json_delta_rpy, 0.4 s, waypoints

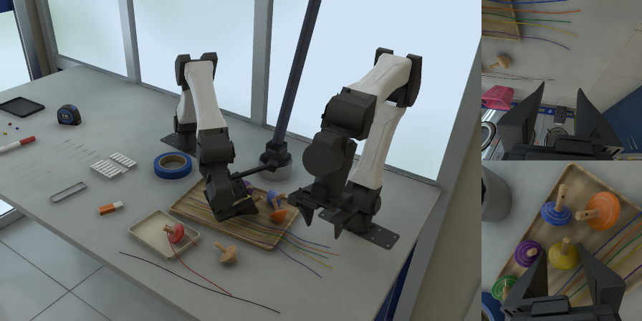R 184 54 25, -43 7 -90, 50 85 -17, 59. L 278 308 146, 30 0 -95, -6 100 -1, 60. Camera 933 603 750, -66 -52 -54, -63 78 2

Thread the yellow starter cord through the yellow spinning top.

{"right": {"rotation": {"roll": -0.2, "pitch": 0.0, "yaw": -0.3}, "grip": 0.55}, "left": {"position": {"x": 0.5, "y": -0.2, "z": 0.7}, "rotation": {"roll": 0.0, "pitch": -0.2, "yaw": 0.0}}}
